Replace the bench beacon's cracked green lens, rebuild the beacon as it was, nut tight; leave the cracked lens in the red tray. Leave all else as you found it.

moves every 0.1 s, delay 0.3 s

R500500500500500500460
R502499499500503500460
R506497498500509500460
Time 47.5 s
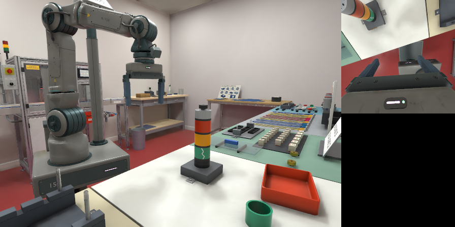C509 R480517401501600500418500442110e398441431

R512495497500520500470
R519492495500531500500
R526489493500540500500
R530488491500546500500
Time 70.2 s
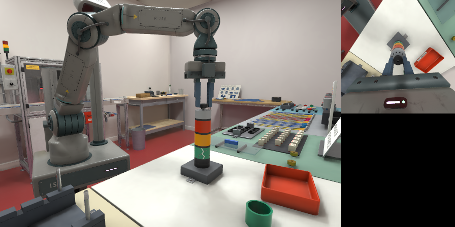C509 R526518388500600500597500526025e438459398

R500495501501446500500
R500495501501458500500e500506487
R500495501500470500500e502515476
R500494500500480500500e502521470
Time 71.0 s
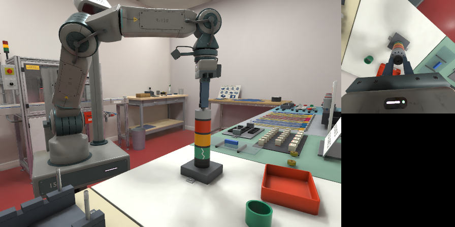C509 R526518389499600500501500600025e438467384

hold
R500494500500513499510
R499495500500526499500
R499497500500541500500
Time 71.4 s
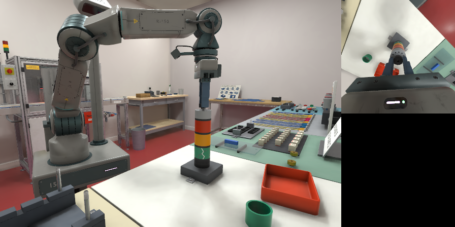C509 R526518389499600500498500600025e438468382

R500501500500551500500
R500501500500556500500
R499500500500557500500
R500501500500558500500
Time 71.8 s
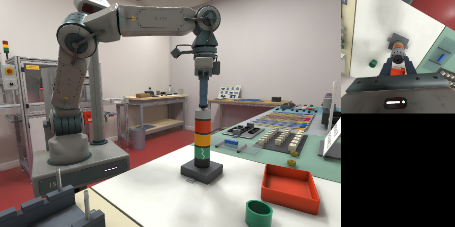C509 R526517388500600500531500595035e438466384

R501501500500558500500e501495511
R500500501500557500500
R500500500500557500500
R499500500499557500500
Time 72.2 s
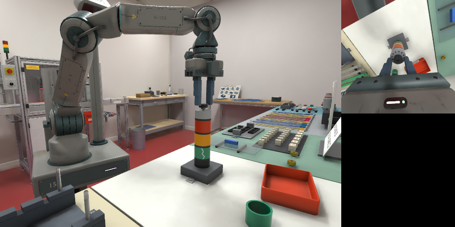C509 R526517388500600500590499543035e437462390

R499500500500557501500
R500500500500557500500
R500500500500557500500
R500500500500558500500
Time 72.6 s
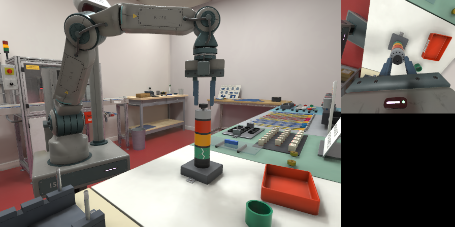C509 R526517388500600500593500464035e438460395

R500500500500558500500
R500500500500557500500
R499500500500557500500
R500500499500557500500
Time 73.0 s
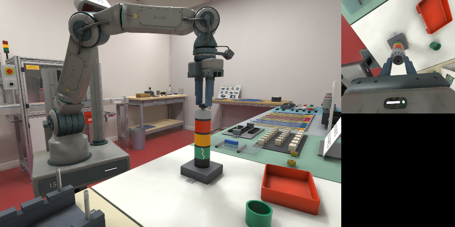C509 R526517388500600500538500407035e438458400

R500500500500557500500
R500500500500557500500e502499506
R500500500500558500500
R500500499500558500500
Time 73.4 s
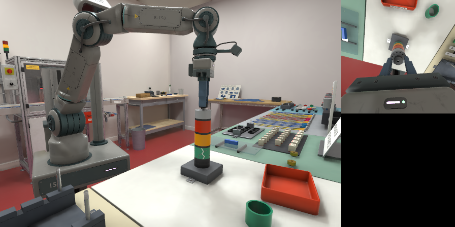C509 R526517388500600500458500409035e439457405

R500500500500557501500
R500500500500557501500
R500500500500557500500
R500500500499557500500
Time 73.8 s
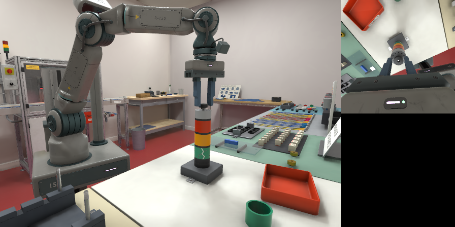C509 R527518388500600500405500468035e440456408

R499500500499558500500
R500501500500558500500
R500500500500557500500
R500500500500557500500
